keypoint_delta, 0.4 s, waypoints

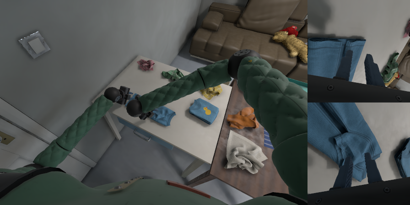R 6 725 460, 47 79 40, 66 -62 43, 24. L -164 739 602, 32 75 58, 30 -66 68, 25. Base. Head 6 53. Camera 1562, 0 81 59, 100 0 0

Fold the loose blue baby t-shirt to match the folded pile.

R515479512476512488493513490 L501484501493509496494511483 B500500500
